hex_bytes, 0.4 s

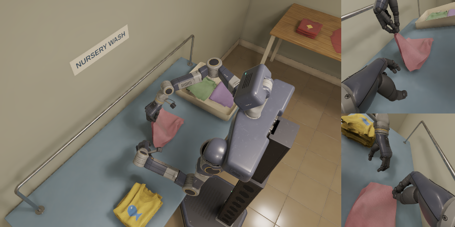R -72 1230 902, 3 100 2, -82 4 -56, 0, tips 15 40 125, 24 46 124, 7 53 126, -10 43 56, -22 42 51. L -93 1324 736, 24 96 17, 28 10 -95, 62, tips 15 -8 124, 24 -85 126, 6 -85 125, -10 -40 66, -21 -39 59. Base. Camera 2218, 2 79 61, 100 -3 0

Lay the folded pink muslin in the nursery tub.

800800800800800800FFF8008008008008008008008008008008008008008008007BB7517FF80393E72D36C7FF85780080079C80080079C800800800800800800800800800800
